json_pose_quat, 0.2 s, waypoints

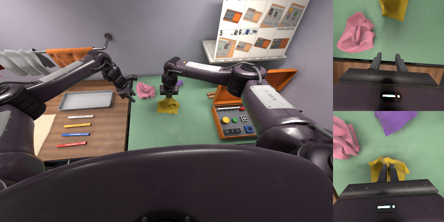R 565 -67 77, 19 -2 -98, -8 -100 0, 9. L 548 161 125, -1 -25 -97, -100 2 0, 40. Base. Head -6 62. Camera 122 -6 709, 47 -5 -88, -10 -99 0
{"right": {"position": [0.565, -0.067, 0.077], "rotation": [0.004, 0.995, -0.041, 0.095], "gripper": 0.009}, "left": {"position": [0.548, 0.161, 0.125], "rotation": [0.089, 0.693, -0.710, 0.087], "gripper": 0.040}, "base": [0.000, 0.000, 0.000], "head": [-0.101, 1.079]}

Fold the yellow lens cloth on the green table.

{"right": {"position": [0.584, -0.068, 0.061], "rotation": [0.003, 0.994, -0.041, 0.097], "gripper": 0.004}}
